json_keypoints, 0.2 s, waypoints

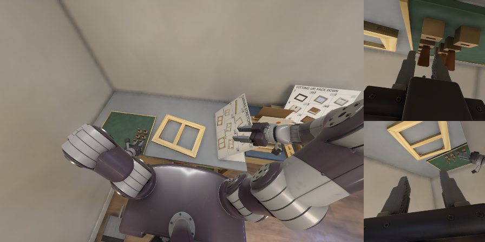R 325 -216 366, 30 63 -72, -90 44 1, 52. L 323 368 64, 80 -1 -61, 0 100 -1, 31. Base. Camera 12 12 885, 55 8 -83, 15 -99 0
{"right": {"points": [289.3, -291.5, 451.9, 357.5, -231.6, 365.7, 293.0, -200.1, 366.4]}, "left": {"points": [227.4, 368.4, 136.8, 322.9, 393.3, 63.9, 322.8, 342.2, 64.2]}, "base": [0.0, 0.0, 0.000]}

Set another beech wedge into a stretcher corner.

{"right": {"points": [289.5, -291.9, 451.7, 357.6, -231.5, 365.7, 292.9, -200.4, 366.2]}, "left": {"points": [229.1, 369.9, 134.1, 324.6, 394.1, 61.0, 324.6, 343.0, 61.9]}, "base": [0.1, -0.3, 0.000]}
